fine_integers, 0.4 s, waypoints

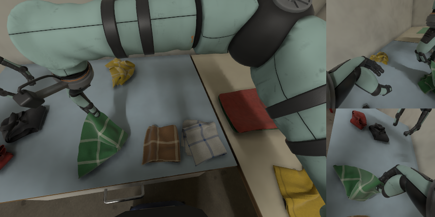R 428 146 267, -27 -32 -91, 61 67 -42, 0, tips 12 40 101, 17 45 104, 4 45 104. L 490 322 312, -19 -47 -86, -93 37 0, 36, tips 13 -15 105, 18 -63 105, 4 -64 105. Base. Head -5 38. Camera 227 -5 566, 57 -7 -82, -8 -100 3
42763,14574,26742,-10605,-27367,6063,0,1162,4002,10129,1735,4476,10396,444,4516,10364,49024,32228,31225,15053,-22101,4057,3572,1255,-1515,10454,1773,-6326,10545,393,-6369,10512,0,0,0,-869,6644

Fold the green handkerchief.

43817,14215,32939,-13074,-27031,4119,37,1699,6199,8765,1680,2843,9523,437,3736,9961,49027,32215,31229,15060,-22104,4049,3590,1236,-1511,10451,1770,-6283,10542,396,-6360,10515,-9,-9,-1,-878,6645
